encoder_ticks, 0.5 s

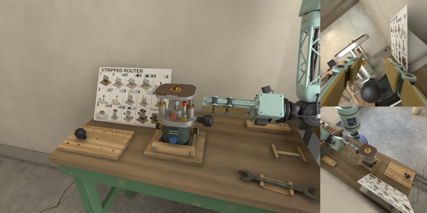R joints 37 66 130 105 95 -152, 720 -111 947, 80 60 1, 45 -58 -68, 60. Torso joints 161. Base. Camera 308 414 1276, 73 -52 -45, -60 -80 -6
2468,2803,3525,3245,3129,313,60,161,0,0,2048

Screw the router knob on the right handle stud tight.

2448,2864,3553,3272,3159,249,60,162,0,0,2048
